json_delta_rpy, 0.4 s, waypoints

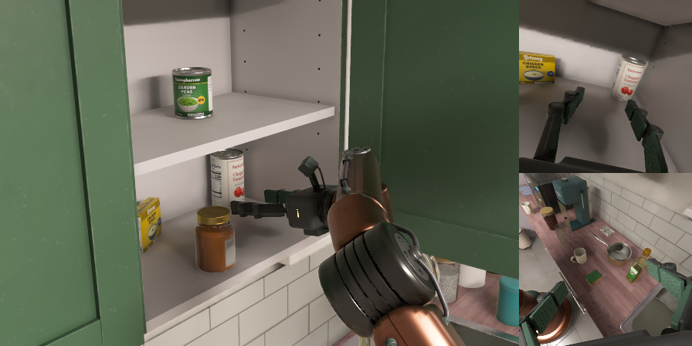R 527 -340 1393, 37 69 -63, 93 -28 24, 138. L 799 90 1595, 97 15 -18, 15 -99 -1, 81. Camera -162 792 2026, 77 -57 -30, -60 -80 -2

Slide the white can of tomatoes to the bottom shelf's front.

{"right": {"position": {"x": 0.1, "y": 0.1, "z": 0.0}}, "left": {"position": {"x": 82.0, "y": -27.3, "z": 1.9}, "rotation": {"roll": -0.4, "pitch": -1.6, "yaw": -10.1}}}
